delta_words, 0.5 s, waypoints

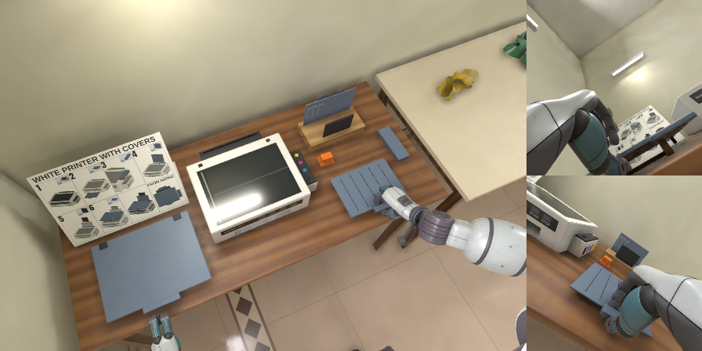R 402 1208 494, -9 97 21, -38 -23 90, 19, tips 21 38 154, 30 77 155, 6 77 155. L -328 1177 138, -37 27 89, 10 96 -24, 16, tips 21 -9 153, 29 -44 130, 7 -47 128. Base. Camera 1251, -1 89 46, 100 1 0

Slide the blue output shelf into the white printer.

R left 5 up 12 near 23 tipaway 0 close 18t504538484i499474490m501487494 L right 0 open 1t500500500i500500500m500500500 B501500500
